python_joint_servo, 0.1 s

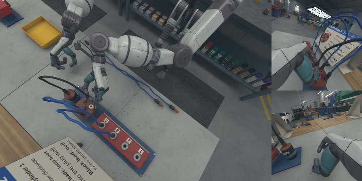R joints 88 50 -71 85 47 -38 90, 937 -268 60, 33 58 -74, 87 -49 0, 13, tips 25 34 133, 26 82 135, 9 54 92. L joints 82 0 -47 69 -21 -95 136, 987 -7 157, 80 -6 -60, -8 -100 -1, 3, tips 24 -41 134, 27 -73 136, 9 -56 78. Torso joints 465. Base. Camera 994 231 719, -31 -16 -94, -64 77 8
right.servo_j([1.534, 0.881, -1.239, 1.485, 0.812, -0.660, 1.578])
right.gripper.move(0.013)
right.move_thumb(0.025, 0.034, 0.133)
right.move_index(0.026, 0.082, 0.135)
right.move_middle(0.009, 0.054, 0.092)
left.servo_j([1.425, 0.002, -0.824, 1.209, -0.368, -1.663, 2.372])
left.gripper.move(0.003)
left.move_thumb(0.024, -0.041, 0.134)
left.move_index(0.027, -0.073, 0.136)
left.move_middle(0.009, -0.056, 0.078)
torso.move(0.465)
base.move(0.000, 0.000, 0.000)

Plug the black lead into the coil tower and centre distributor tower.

right.servo_j([1.534, 0.881, -1.239, 1.484, 0.813, -0.659, 1.577])
right.move_thumb(0.024, 0.035, 0.133)
right.move_index(0.026, 0.081, 0.135)
right.move_middle(0.009, 0.054, 0.093)
left.servo_j([1.432, -0.006, -0.818, 1.186, -0.363, -1.652, 2.372])
left.gripper.move(0.000)
left.move_thumb(0.025, -0.048, 0.130)
left.move_index(0.028, -0.067, 0.133)
